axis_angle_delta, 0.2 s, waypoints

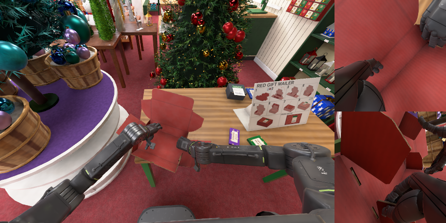R 444 -110 36, 48 -23 -85, 40 92 -2, 0, tips 12 35 104, 17 44 105, 7 43 104, -11 42 101, -22 42 91. L 469 51 83, -1 0 -100, -85 52 1, 81, tips 13 32 89, 18 -110 90, 3 -111 91, -10 -111 87, -26 -105 71. Base. Head -3 49. Camera 131 -4 688, 66 -3 -75, -5 -100 0

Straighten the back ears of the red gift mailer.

right position: -0.4 -0.1 -1.4; rotation: -0.19 0.62 -0.76 0.9; thumb: 0.4 3.8 -2.5; index: -0.2 -2.4 -1.5; middle: -0.2 -1.1 -0.5; ring: 0.2 -0.6 -0.2; little: 0.0 -0.1 0.0
left position: 1.0 5.1 2.1; rotation: 0.27 0.06 0.96 7.2; thumb: 0.0 0.0 0.0; index: 0.0 0.0 0.1; middle: 0.0 0.0 0.0; ring: 0.0 0.0 0.0; little: 0.0 -0.1 -0.1
base: 0.0 0.0 0.0
